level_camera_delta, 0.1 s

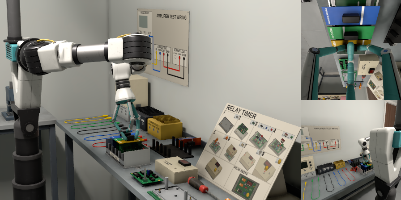R -80 565 1955, 16 93 -32, 98 -19 -6, 40, tips 0 -23 200, 20 14 200, 27 -16 165. Base. Camera 676, 0 21 98, 100 0 0

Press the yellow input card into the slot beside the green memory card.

R500497501500500499496t500504499i499500500m500500500 B500500500
